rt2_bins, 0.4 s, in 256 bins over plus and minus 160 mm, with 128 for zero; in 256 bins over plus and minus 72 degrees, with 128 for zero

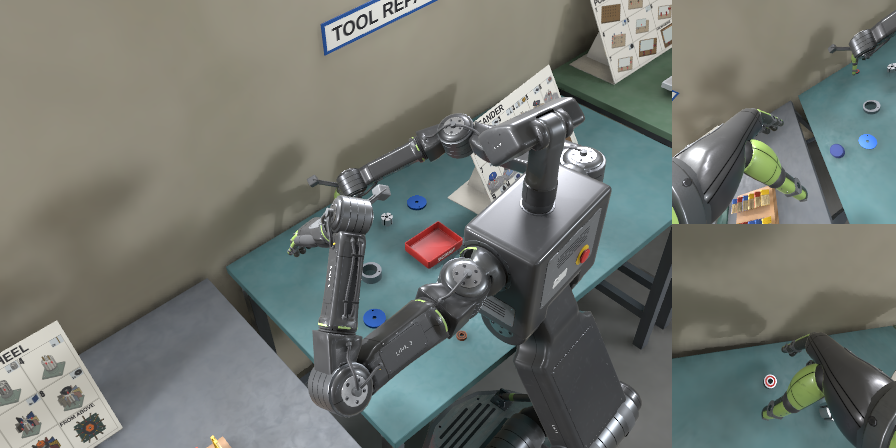R 638 -17 920, 17 12 -98, 65 -76 1, 91, tips 15 -7 124, 24 99 127, 6 101 126, -10 40 66, -21 39 60. L 285 345 1249, 0 0 -100, -100 0 0, 96, tips 15 12 123, 21 -106 124, 4 -106 125, -13 -107 122, -28 -104 102. Base. Camera -468 949 2266, 55 -47 -69, -71 -69 -10

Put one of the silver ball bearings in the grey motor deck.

0 131 127 126 128 128 128 12 128 128 128 128 128 128 128 128 128 128 128 128 128 128 128 132 126 128 128 128 128 0 128 128 128 128 128 128 128 128 128 128 128 128 128 128 128 128 128 128
